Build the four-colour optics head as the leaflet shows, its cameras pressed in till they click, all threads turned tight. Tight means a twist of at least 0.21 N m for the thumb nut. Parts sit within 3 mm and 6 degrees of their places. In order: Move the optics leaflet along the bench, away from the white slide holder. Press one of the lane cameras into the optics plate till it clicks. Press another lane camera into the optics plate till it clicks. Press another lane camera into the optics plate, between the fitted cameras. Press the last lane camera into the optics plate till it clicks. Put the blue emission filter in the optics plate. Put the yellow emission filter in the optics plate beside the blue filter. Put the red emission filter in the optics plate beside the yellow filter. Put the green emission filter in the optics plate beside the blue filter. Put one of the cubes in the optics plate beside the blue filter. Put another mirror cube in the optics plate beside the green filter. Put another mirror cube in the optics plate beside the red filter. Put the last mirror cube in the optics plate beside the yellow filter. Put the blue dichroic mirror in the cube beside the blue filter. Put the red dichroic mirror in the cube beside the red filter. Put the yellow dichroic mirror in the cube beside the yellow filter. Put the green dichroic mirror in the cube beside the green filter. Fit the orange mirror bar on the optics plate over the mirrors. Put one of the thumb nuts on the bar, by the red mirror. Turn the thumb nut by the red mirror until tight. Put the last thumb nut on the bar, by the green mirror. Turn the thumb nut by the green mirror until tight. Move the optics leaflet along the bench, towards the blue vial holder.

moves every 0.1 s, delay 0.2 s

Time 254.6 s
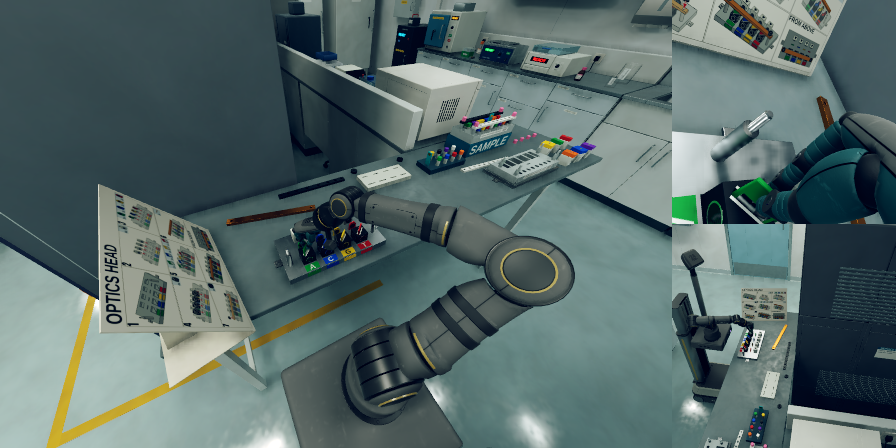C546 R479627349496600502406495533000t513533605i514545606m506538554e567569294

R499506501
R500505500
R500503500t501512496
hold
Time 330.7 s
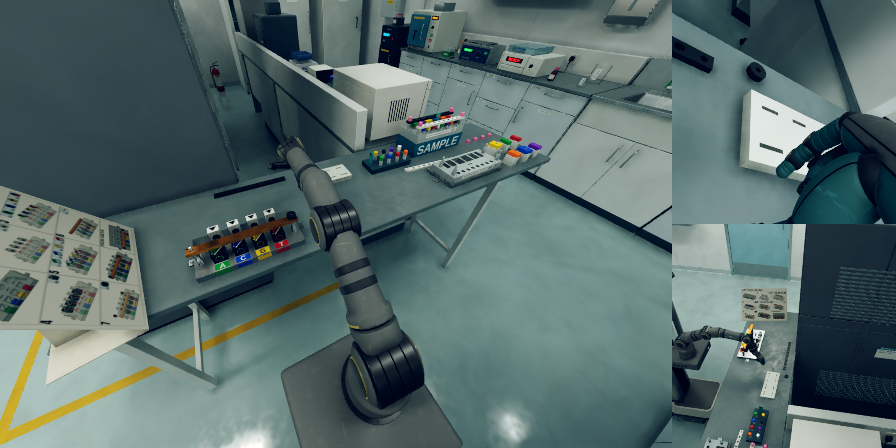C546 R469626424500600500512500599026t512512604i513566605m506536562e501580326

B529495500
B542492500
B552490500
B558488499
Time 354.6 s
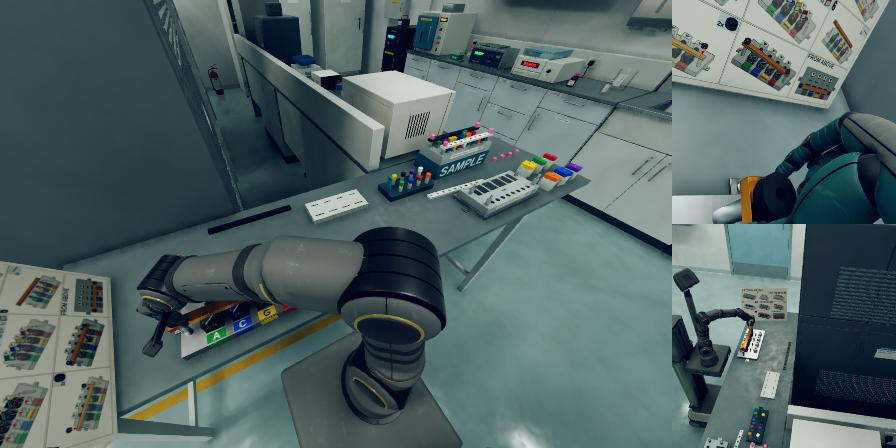C546 R416621294500600501401500510024t512514605i513565606m506536562e514549278

R499498501500434501500t500505500i499495500
R500498501499437501500i500495500
R500499501499455501500t500505500i500494500
Rt500504500i500494500
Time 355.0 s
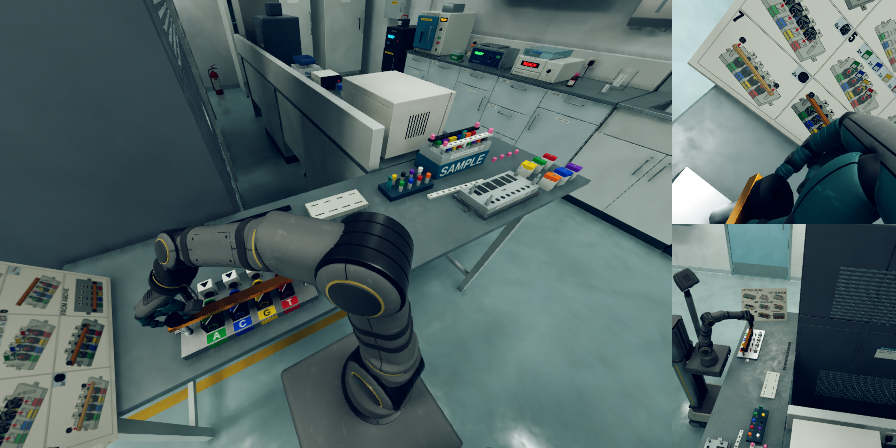C546 R415621294499600502416500446019t513517605i512561606m506536562e506552288

Rt500504500i500494500
Rt500502499i500497499
Rt501512497i502487496m500500498
Rt502522493i504478492m500500497
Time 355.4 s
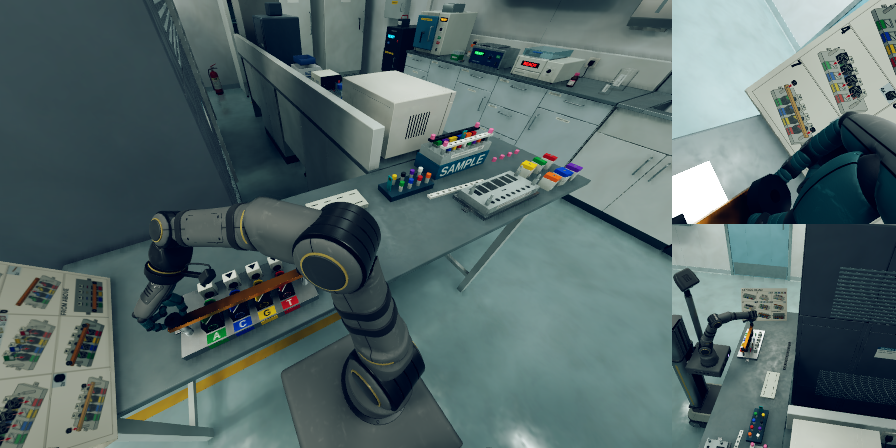C546 R415621294498600501436499423014t513520605i512557606m506536562e502554292

R501499501500516500500t503527490i505474489
R501499500499539500500m500500497
R501499500499557500500i504474489m500500497
R501499501499564500500
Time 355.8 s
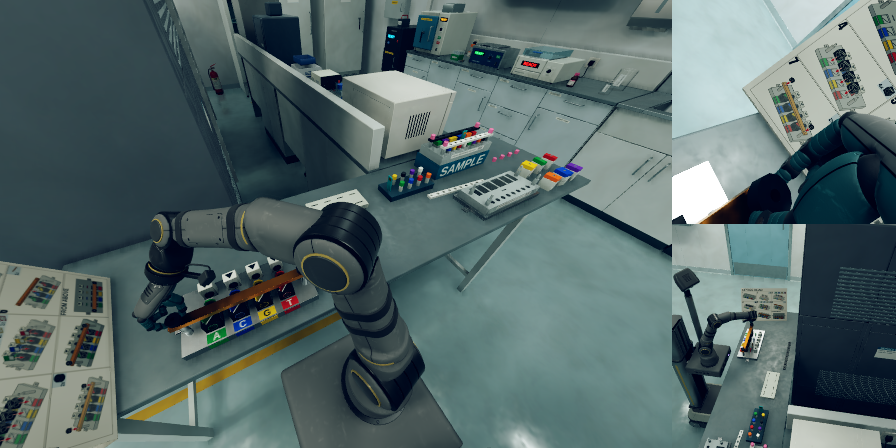C546 R415621294499600501425499434012t513522604i512556605m506536559e505552289

R501499501499561501500m500500497
R501499500499555501500
R501499500499550501500
R501499499499547501500t505525491m500500498
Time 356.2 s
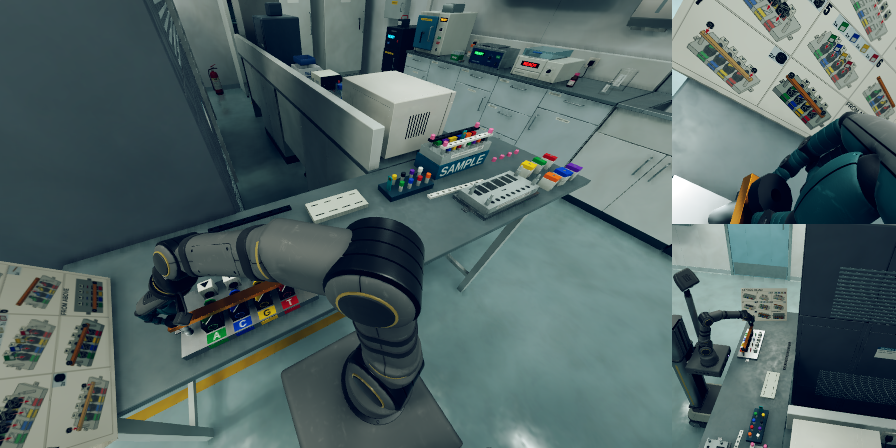C546 R415621295500600500400500505011t511522604i515556605m506536556e514549279

R501499499500547501500
R501499500500549501500
R500499500500553501500t507524491m500501498
R500499501500560501500
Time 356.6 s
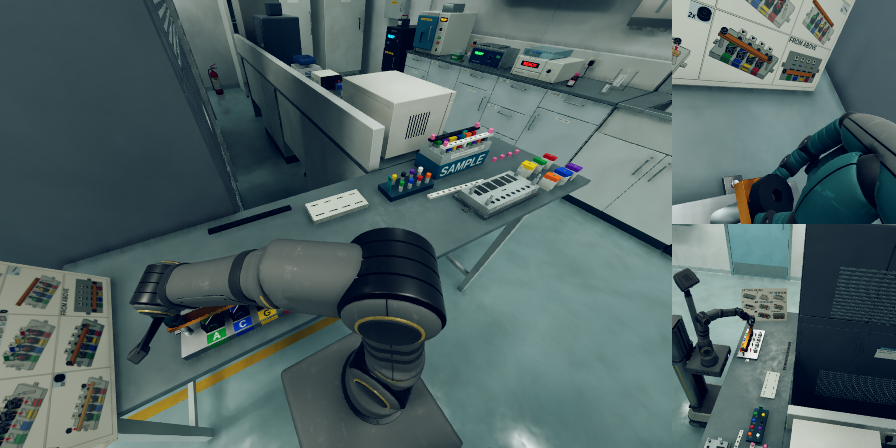C546 R415621294500600499413500550011t510523604i515556605m506536554e514549276

R500499500501566501500
R500499500501571501500
R500499500501573500500t505516496i501483495
R500499500500573500500t501503499i500497499
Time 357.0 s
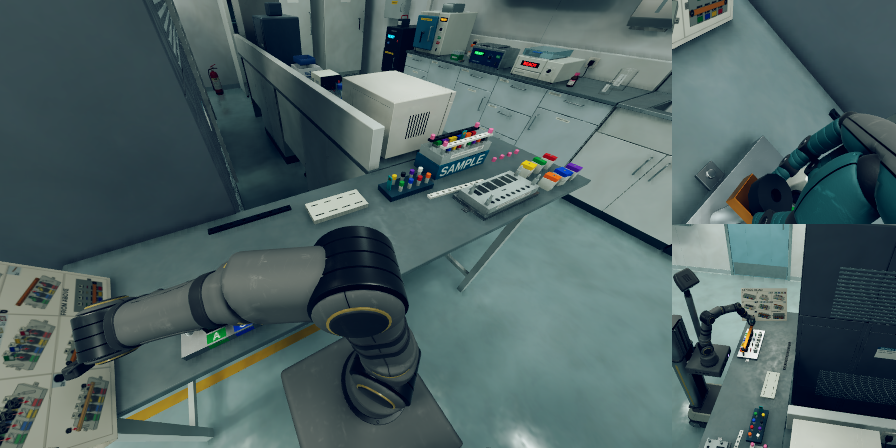C546 R415621294498600499467500594011t511522604i515556605m506537553e502552279

R500499500500556500500t500499500i500501500
R500499500501513500500t500499500i500501500
R501499500501470499500t501498500i501501500
R502499501501442499500t501498500i501502500
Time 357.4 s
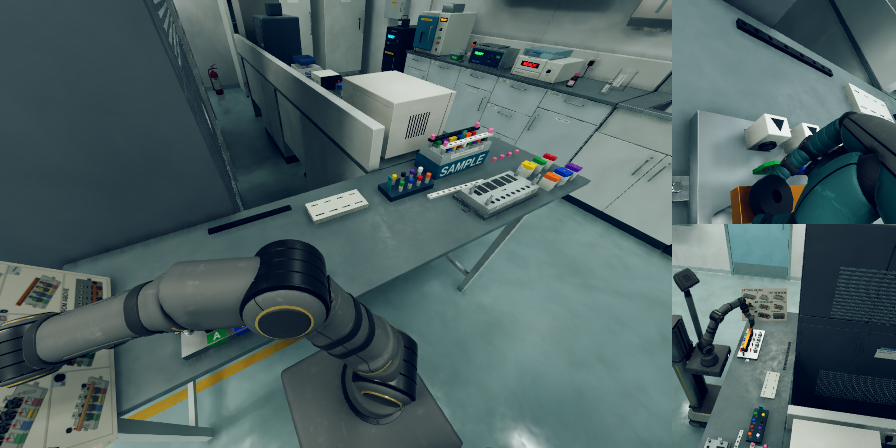C546 R415621294498600500530500595015t510521604i515559606m506537553e488559280

R502499501501431499500t501492500i500507500m500499503
R501499500501428500500t501494500i498507499m500500505
R501499500501430500500i498504499m500500506
R502499500501437500500t501499500m500500505
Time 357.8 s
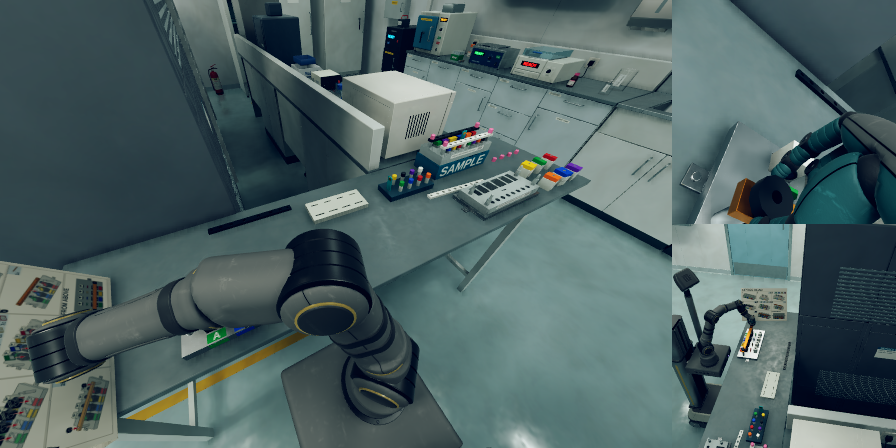C546 R415621294499600500460500592022t511515604i515564606m506537555e504551279

R501499501501444501500i499499500m500500505
R501499502501449501500
R500499503501452501500
R499498503500454501500
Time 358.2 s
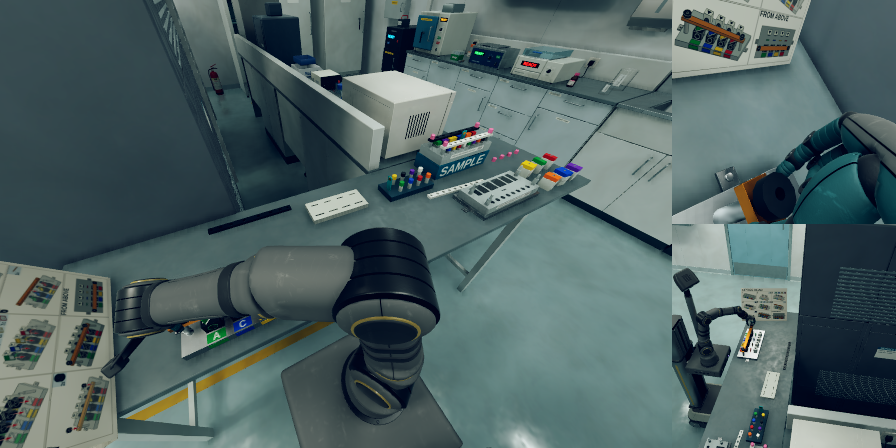C546 R416621294500600501408500539024t512514604i513565605m506537561e514549276

R499498503500453501500
R498498502500448501500
R499498501500442501500t501502500i500498500
R498498500499436501500t501505500i500496500
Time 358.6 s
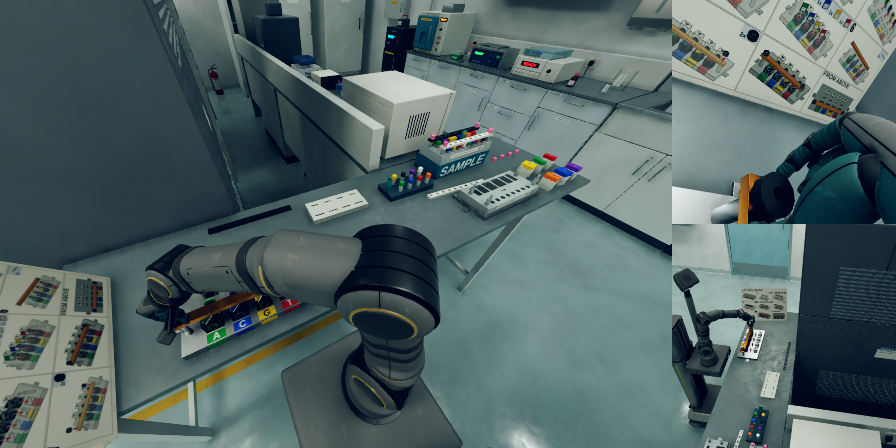C546 R416621294500600502401500485024t512514604i513564605m506537562e513549279

R499498500499434501500i500496500
R500499501499449501500t500504500i500496500
R501499502499473500500t500503500i500496500
R501499501499509500500t500503500i500496500
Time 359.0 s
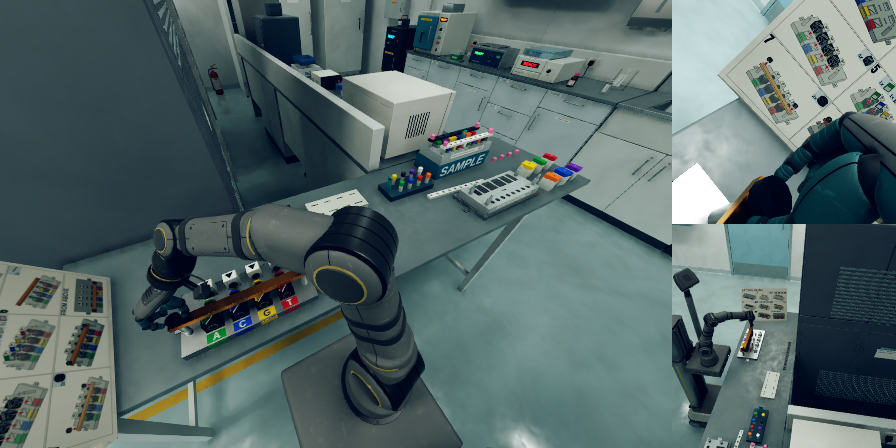C546 R415621294498600501431500427017t513519604i513560605m506537562e504553290

R501499500499540500500t500503500i500496500
R501500500499558500500t500499500i500501500
R502500501499564500500t501508498i501492498
R501499501499560501500t502518495i502482494m500500497
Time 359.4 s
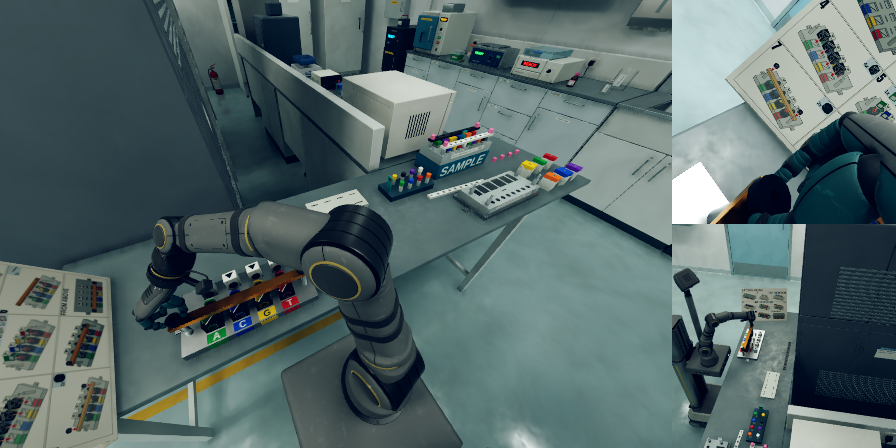C546 R415621294499600501408500460016t512519604i513559605m506537562e508551285

R501498501499554502500t503526491i504474490
R500498500499549502500i504474490
R500498500499547501500i504474490m500500497
R500498500500547501500
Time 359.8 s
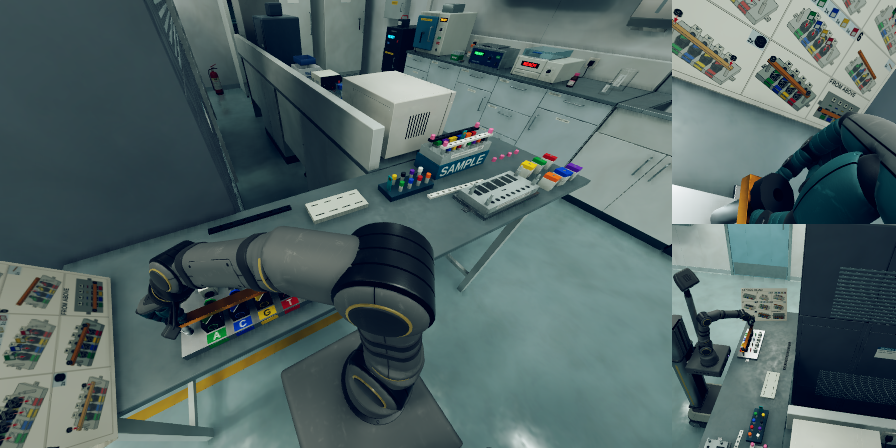C546 R416621294499600500402500521012t512523604i514558605m506537559e515549277

R500498501500549501500m500500497
R499498501501554501500t506523492i501473489
R499498501500561501500t507523492m500500498
R499498501501568501500
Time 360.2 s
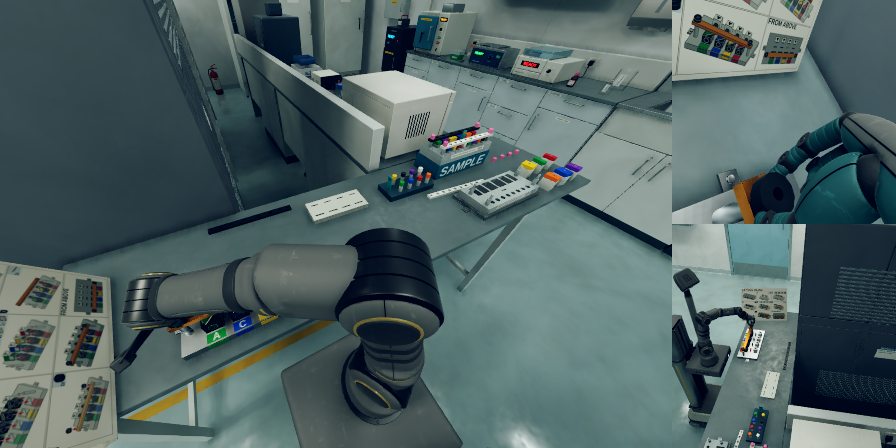C546 R416621294499600499424500565011t510523604i516557605m506537556e512549277

R500498501500572501500i504474490m500500498
R500498501501573500500t501513497i502487497m500500499
R501498501500573500500t499500500i501500500m500500501
R501498500501548499500t499500500i501501500
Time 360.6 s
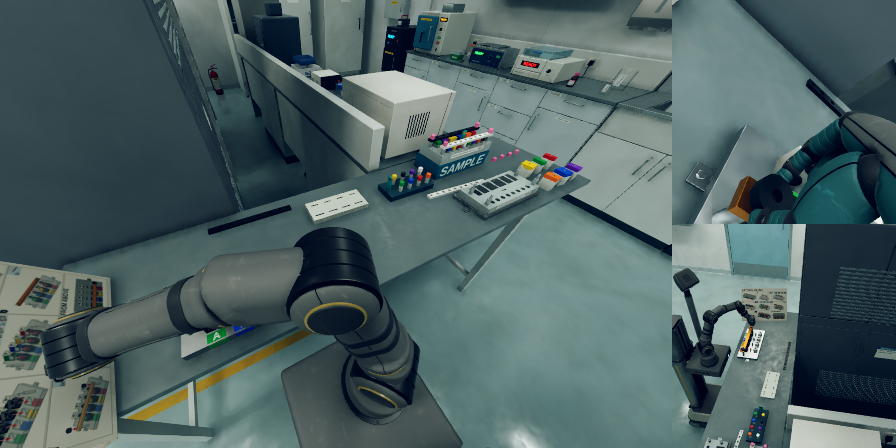C546 R415621294498600499492501600013t513522604i512557605m506537554e496554280

R501499500501504499500t500499500i501502500
R502499501501463499500t500499500i500501500
R502499501501439500500t500498500i500502500
R502499501501430500500t501493500i500505500m500500503
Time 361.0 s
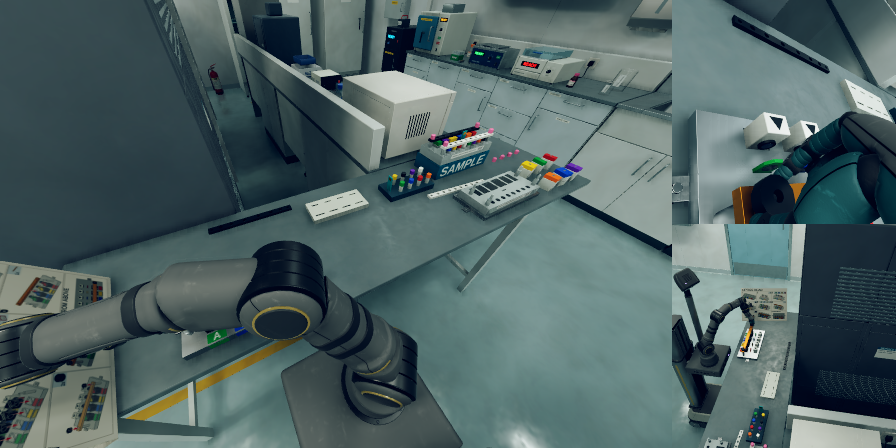C546 R415621294498600500506500600016t512520604i513560605m506537556e491557281

R501499500502428500500t501494500i500504500m500499504
R501499500502431500500m500500505
R502499500501438500500
R501499501501445500500m499500503
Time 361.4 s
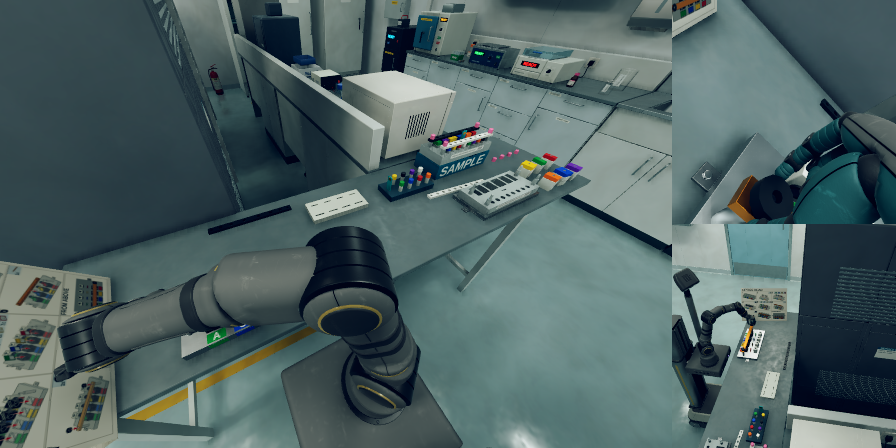C546 R415621294499600500432499574024t513514604i513564605m506537560e508550278

R500498502501450501500
R499498503501453501500
R499498503500454501500
R499499503500452500500
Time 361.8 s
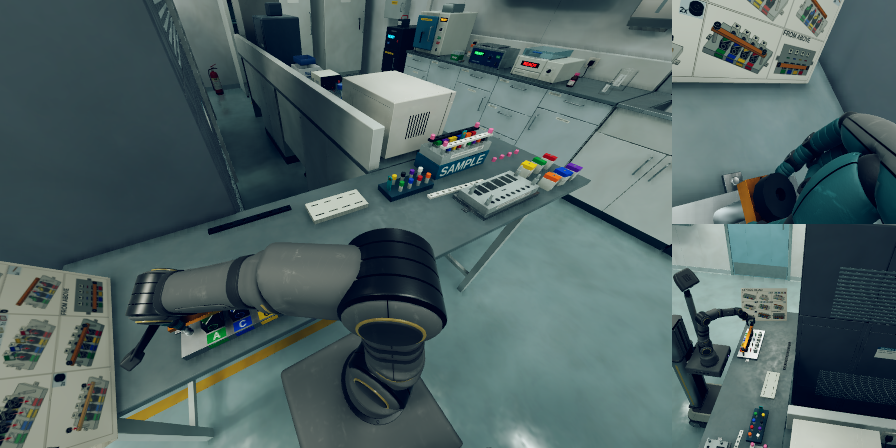C546 R416621294500600501403499525024t513514604i513564605m505536562e515548276

R499498502500447501500
R499498501500440501500t500504500i500497500
R499498500499434501500t500505500i500495500
R499499501499435501500t500505500
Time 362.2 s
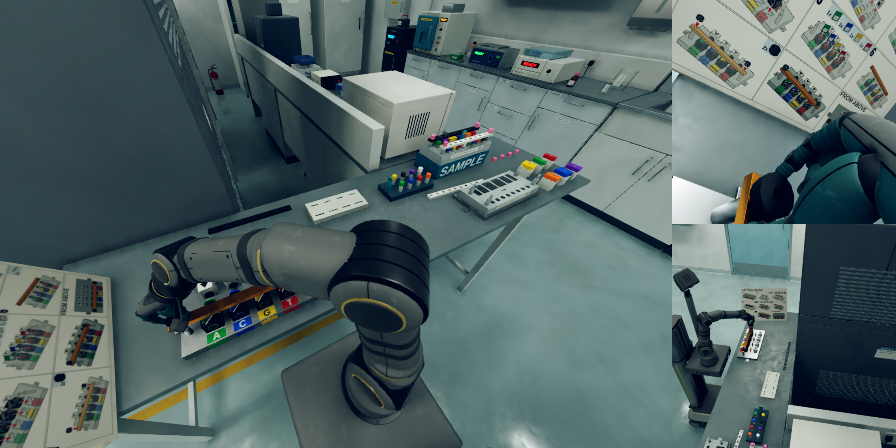C546 R416621294500600502404500473023t513514604i513564605m505536562e511549281

R500499501499453500500t500505500i500495500
Rt500504500i500495500
Rt500504500i500495500
R501499501499498500500t500501500i500499500
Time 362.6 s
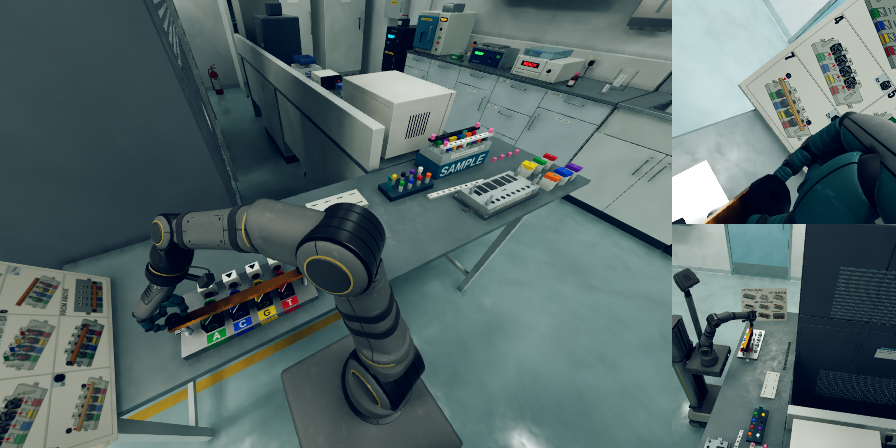C546 R415621294498600501434500425015t513519605i513558606m505536562e503554291

Rt500509498i501489497m500500499
Rt502519494i503480493m501500497
Rt502526490i504473489
R501499500500515500500m500500497
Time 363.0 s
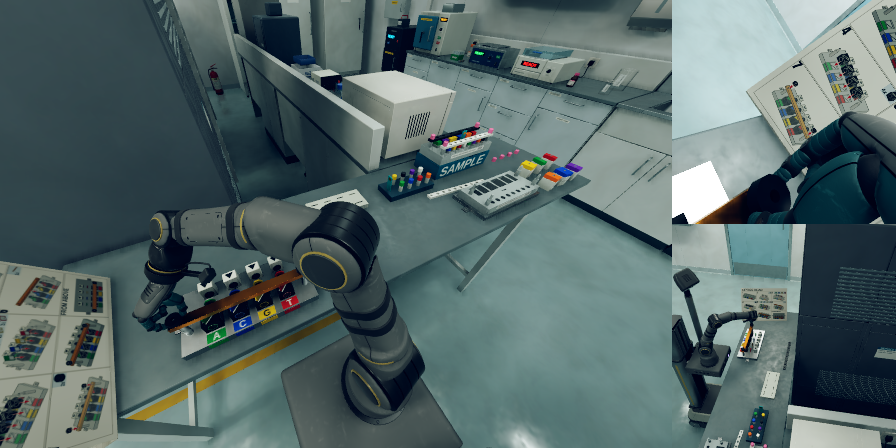C546 R415621294498600500436499423012t513521604i513557605m505536561e502554292

R501499500500537500500t502525491i504473489m500500497
R501499500499555500500i504474489
R501499501499563500500m500500497
R501500501499562501500
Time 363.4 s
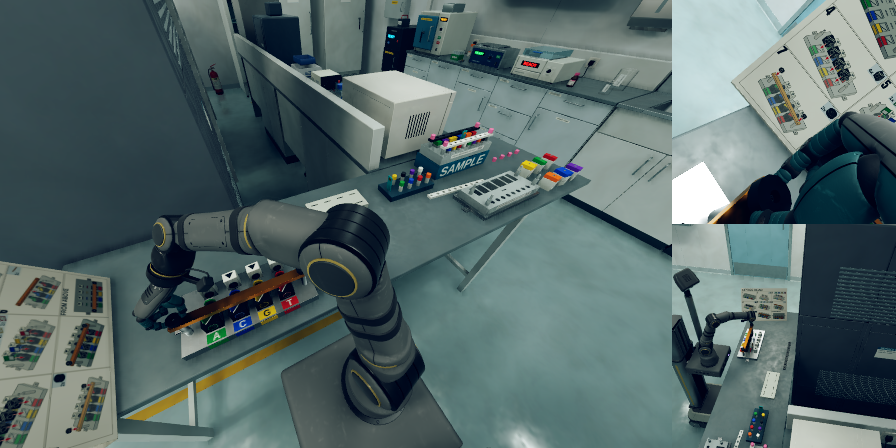C546 R415621294499600501411500455012t512522604i512556605m505537557e507551286

R501499501499556501500
R501499500499550502500m500500498
R501499500499547501500
R501499500500547501500
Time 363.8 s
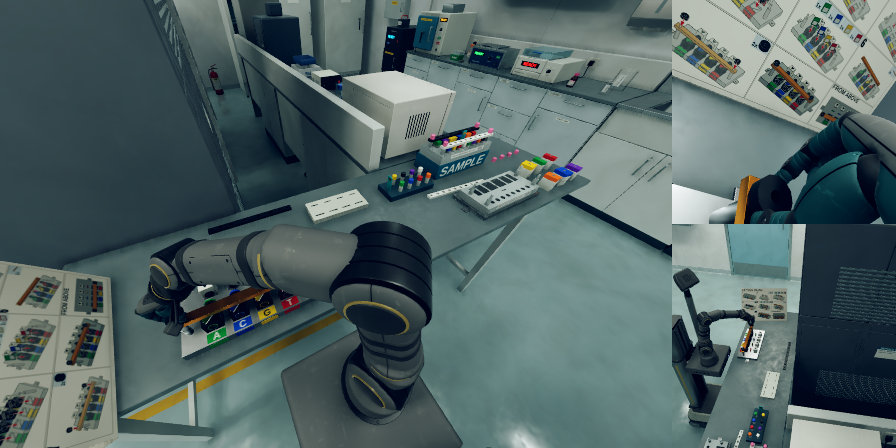C546 R415621294499600500402499518011t512522604i512556605m505537555e514549278

R501499500500548500500m500501498
R501499501501552501500
R501499501501559501500
R500499501501566501500
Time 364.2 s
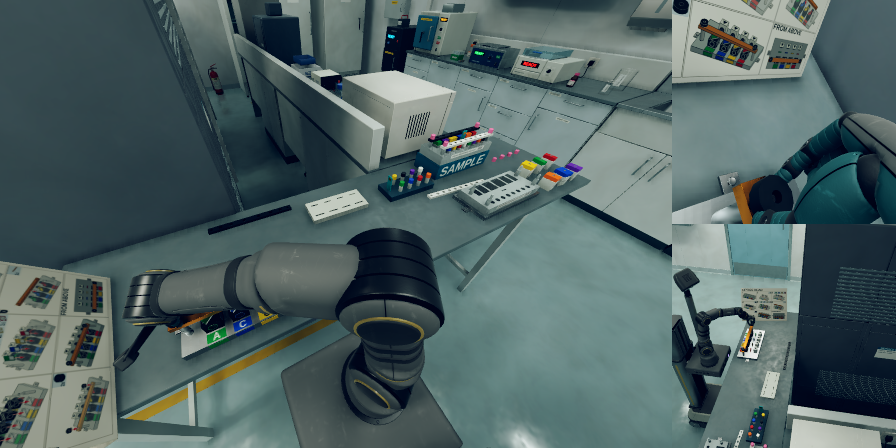C546 R415621294499600499421500561011t511523604i512557605m505537553e513549277

R500499501500571501500
R500499501500573501500t503517495i503482494
R501499501500573500500t501504499i501496499
R501499500500559499500t501500500i500501500
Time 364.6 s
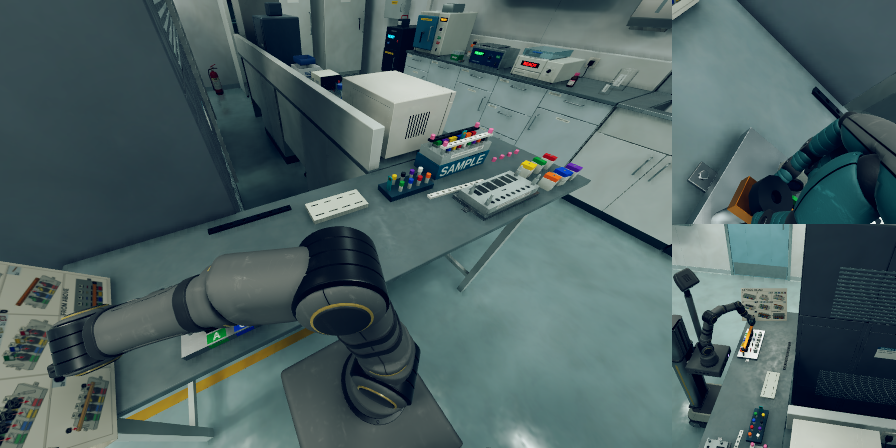C546 R415621294498600499486501599012t511522604i512556605m505538553e498553280

R501499500501518499500t501499500i500502500
R501499500501474499500t501498500i500502500
R502499501502444499500t501497500i500501500
R502499501501432499500t501492500i500506500m500499502
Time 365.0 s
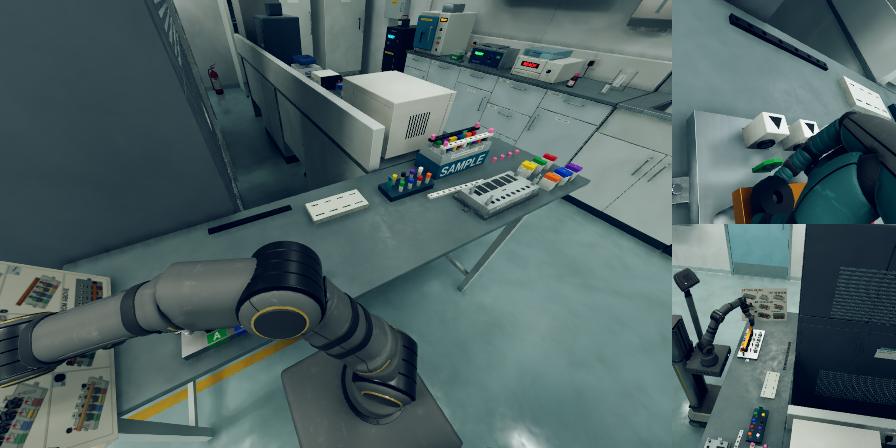C546 R415621294498600500520500598015t511521604i512560605m505538553e490558280

R502499500502428499500t501494500m500500505
R502499500501430500500i500504500m500500506
R502499500501436500500m500500505
R501499501501443501500m500500505
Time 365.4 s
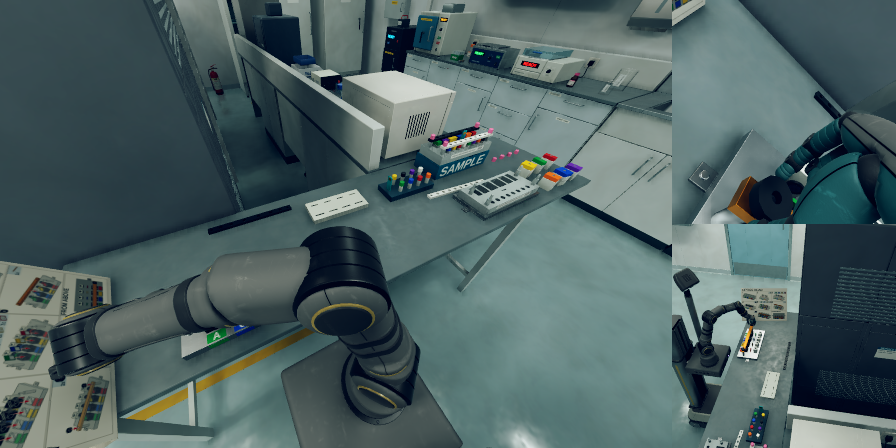C546 R415621294499600500437500577024t512514604i512565605m505537558e507550278

R500499502501448501500
R500499503501452501500m500500503
R499498503500454501500
R499498503500454501500t500503500i500496500
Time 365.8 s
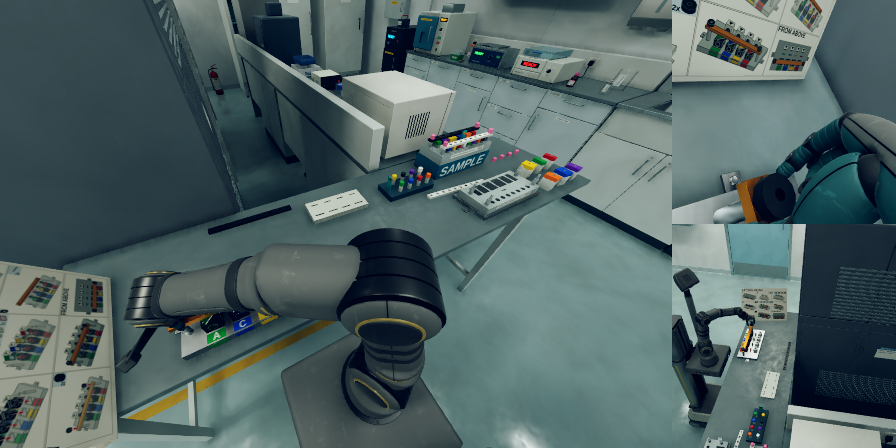C546 R416621294500600501406499534024t512514604i512565605m505537561e515549276

R499498502500449501500t500505500i500495500
R499498501500444501500i500495500
R499498501499454501500t500504500i500494500
R499498501499473501500t500504500i500499500
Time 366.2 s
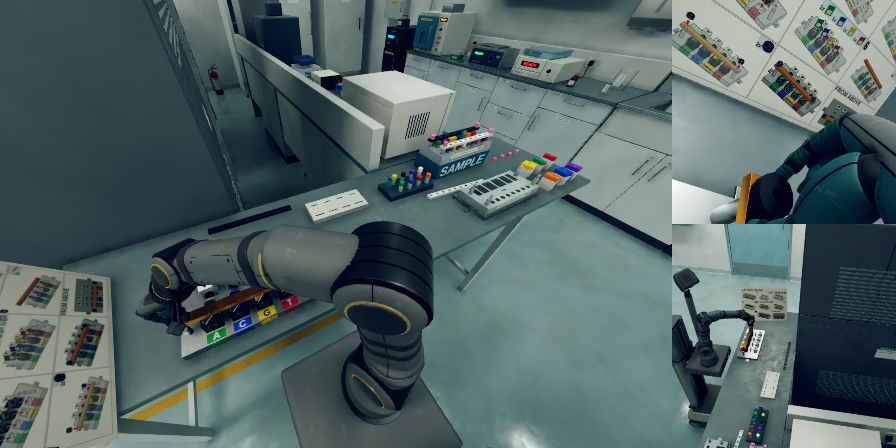C546 R416621294499600502402500479019t512517604i512561606m505537562e512549280

R500499501499505501500
R501500500499533500500t500504500
R501500500499549500500i501493498
R501499500499551500500t501514496i502482495m500500498
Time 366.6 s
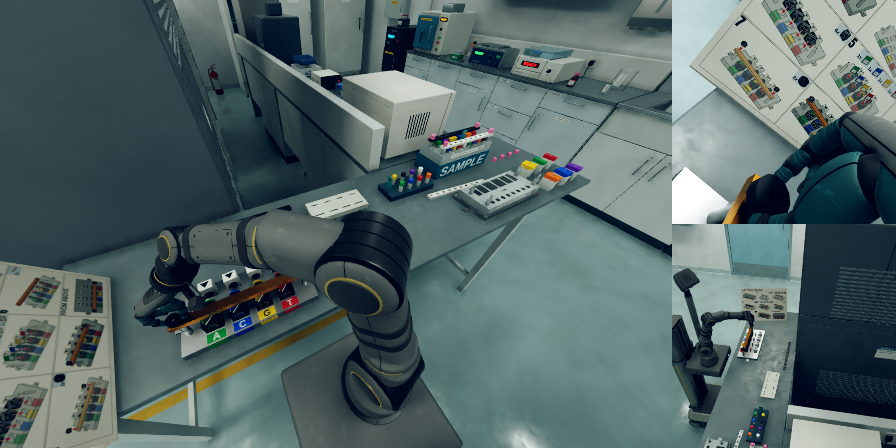C546 R415621294499600501405499470016t512520604i513560606m505537562e511550282

R500499500499548501500t503523492i504473491m500500497
R500498500499547501500t504524491i504473490
R500498500500548501500t504524491m500500497
R500498500500549501500i502473489m500500497
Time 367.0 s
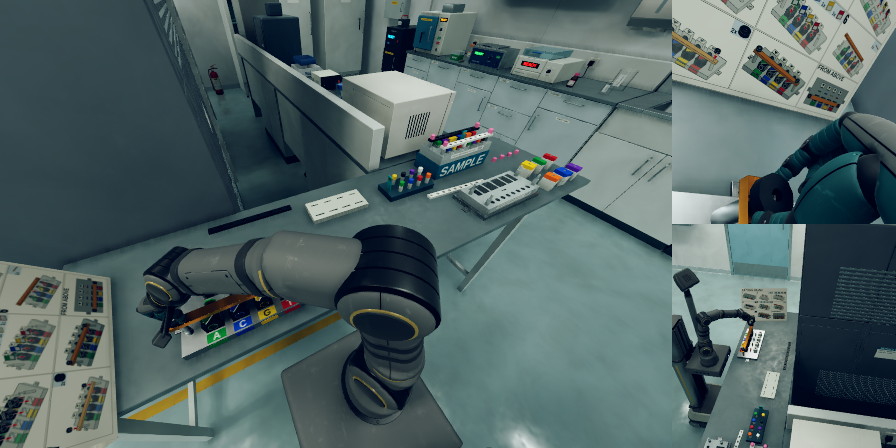C546 R416621294500600500405500532011t510523604i515557605m506537560e515549277

R500498501501553502500t506523491
R500498501501561502500m500500497
R499498501501567501500
R499498501500572501500t510523492m500500498
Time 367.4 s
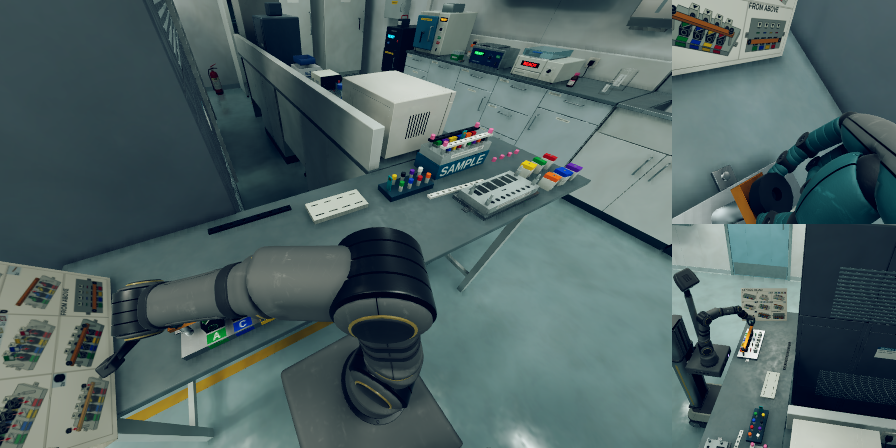C546 R416621294499600499434500575010t508524603i519557605m506537557e510549277

R499498501500573501500t506513496i498484494
R500498501500573500500t501502500i499499500m500500501
R500498500501552500500t501500500i500502500
R501498500501509500500t501500500i501503500
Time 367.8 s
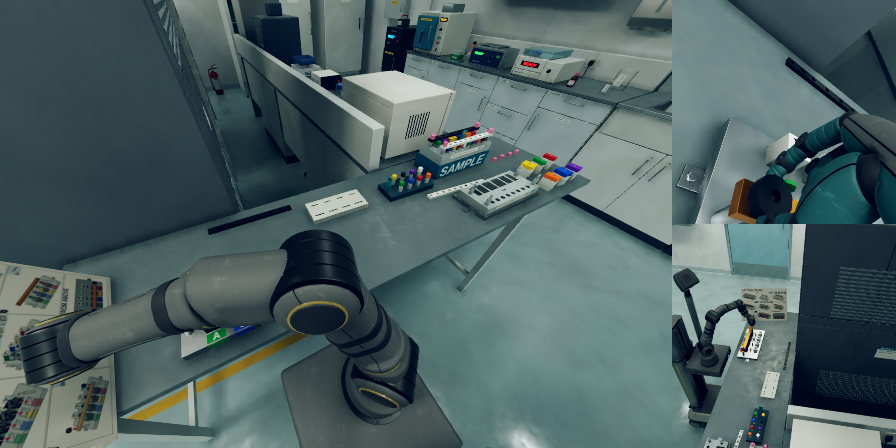C546 R415621294498600499510501599012t507522604i518556605m506537555e492556281

R501499500501467500500t501499500
R502499501501440500500t501498500i501502500
R502499501501431499500t502492500i499506500m500500502
R502499501502428499500t504492500i497506500m500500504
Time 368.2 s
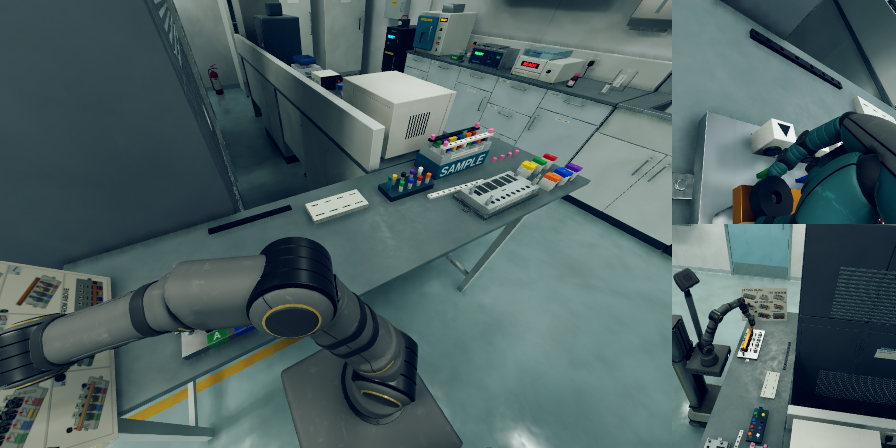C546 R415621294498600500498500600015t508520604i519559605m506537556e495555280

R502499500502431500500t504493500i496504500m500500505
R501499500501437500500t503498500i496501500
R501499501501444501500i496500500
R500499502501449501500m500500501
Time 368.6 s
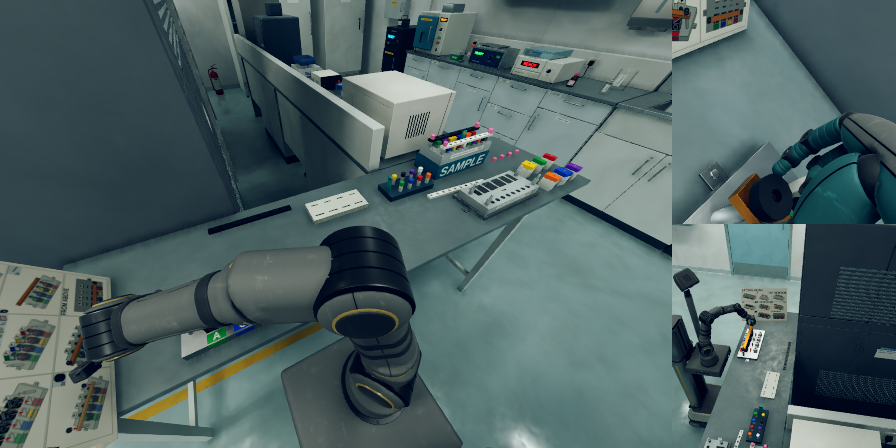C546 R415621294500600500422500563025t512513604i515565605m506537561e511549277

R500498503501452501500m500500501
R499498503500454501500
R499498503500453501500t500504501i500495500
R498498502500448501500
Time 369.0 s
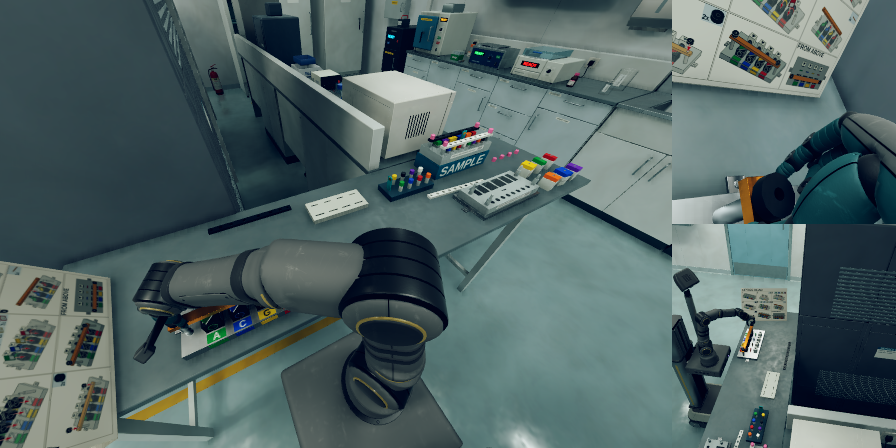C546 R416621294500600501402500519024t513513604i513565605m506537562e515549277

R499498501500445501500t500504501i500494500
R499498501499458502500t500505500i500494500
R499498501499476501500t500505500i500499500
R500499500t500506500
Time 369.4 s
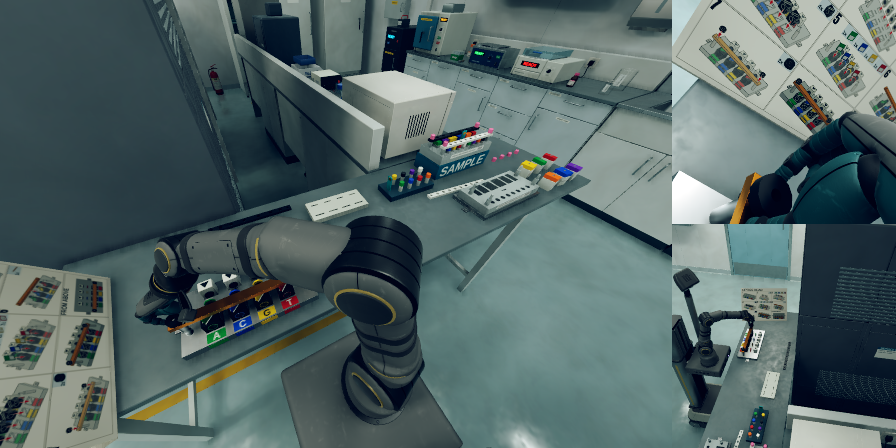C546 R415621294499600501408499460017t513519605i512559606m506537562e510550283

R501499500500497500500t500505499i501493499
Rt501513496i502485496m500500498
Rt502519494i503478493m500500497
Rt501516495i502482494
